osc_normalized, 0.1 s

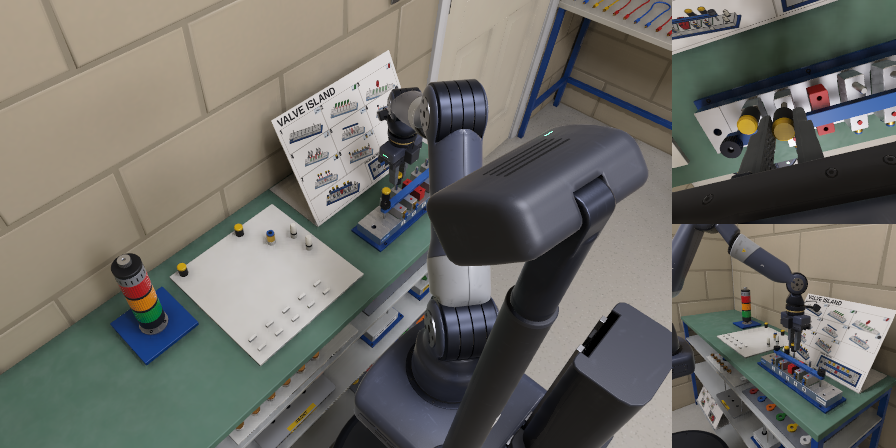R 462 -310 918, 0 -1 -100, 2 -100 1, 21. Base. Camera -132 506 1904, 46 -46 -76, -71 -71 0

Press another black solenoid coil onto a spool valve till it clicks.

[0.002, -0.001, -0.011, 0.000, 0.000, 0.000, 0.99, 0.000, 0.000, 0.000]
